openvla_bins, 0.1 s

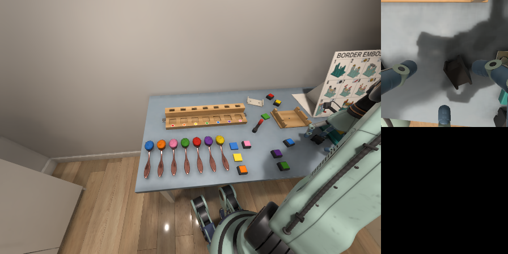R 560 53 552, -9 65 75, 91 36 -20, 78, tips 0 -47 147, 41 23 147, -41 23 147. Base. Camera 507, 0 -60 -80

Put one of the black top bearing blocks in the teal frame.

128 130 130 128 128 128 141 128 128 128 128 128 128 128 128 128 128 128 128
